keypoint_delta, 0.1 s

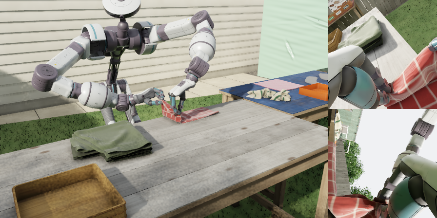R -16 492 1559, 73 5 -68, 58 -56 59, 0, tips 19 39 152, 29 55 152, 6 55 152. L 62 513 1435, -1 100 0, 84 1 54, 0, tips 21 -48 154, 32 -64 155, 5 -62 154. Base. Camera 1383, -1 33 94, 100 2 0

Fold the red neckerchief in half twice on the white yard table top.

R515481511497498497499503499t505526490i499486493m501496498 L512482509498501497498500497t505467486i496524489m501508496 B500500500
